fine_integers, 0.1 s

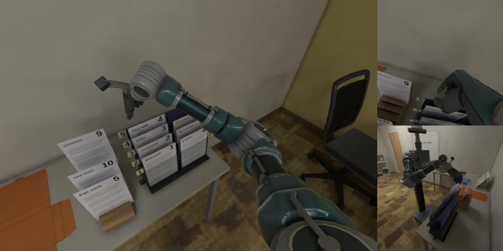R 637 -113 382, 12 27 -96, 99 -14 9, 4, tips 15 33 124, 15 61 126, 6 44 74, -10 41 65, -22 40 59. Base. Camera 124 -48 770, 62 -37 -69, -52 -86 0
63688,-11290,38174,-22469,-19790,-4117,376,1464,3335,12417,1546,6068,12552,639,4355,7396,-957,4080,6538,-2177,3962,5883,0,0,0

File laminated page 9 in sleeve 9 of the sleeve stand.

65126,-5336,38590,-22440,-19629,-4047,385,1463,3347,12416,1497,6129,12554,627,4389,7394,-956,3978,6620,-2077,3862,5983,-2,18,2
